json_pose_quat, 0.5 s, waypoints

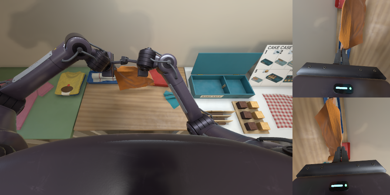R 565 31 271, 56 15 -81, 83 -5 56, 2. L 564 184 273, 58 0 -81, -81 0 -58, 2. Base. Head 0 62. Camera 121 2 756, 47 0 -88, 0 -100 0
{"right": {"position": [0.565, 0.031, 0.271], "rotation": [0.150, 0.675, 0.672, 0.265], "gripper": 0.002}, "left": {"position": [0.564, 0.184, 0.273], "rotation": [0.215, -0.673, 0.674, -0.216], "gripper": 0.002}, "base": [0.000, 0.000, 0.000], "head": [0.000, 1.082]}

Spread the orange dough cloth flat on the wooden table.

{"right": {"position": [0.566, 0.030, 0.271], "gripper": 0.005}, "left": {"position": [0.565, 0.183, 0.271], "gripper": 0.006}, "head": [-0.001, 1.081]}
